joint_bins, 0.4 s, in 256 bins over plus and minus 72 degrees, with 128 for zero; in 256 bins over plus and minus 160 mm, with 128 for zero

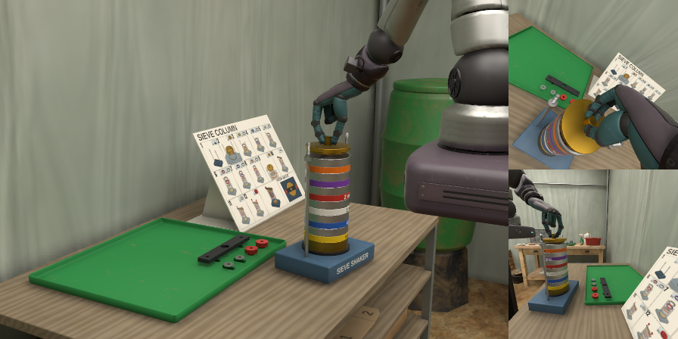R joints 56 21 15 122 71 19 -102, 425 -216 305, 2 3 -100, 100 -9 2, 9, tips 14 34 124, 24 58 125, 6 59 125, -10 43 56, -22 41 51. Torso joints 846. Base. Camera -113 1058 551, 48 -84 -23, -87 -50 0

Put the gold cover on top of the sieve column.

130 130 130 129 133 125 121 0 128 128 128 128 128 128 128 128 128 128 128 128 128 128 128 128 128 128 128
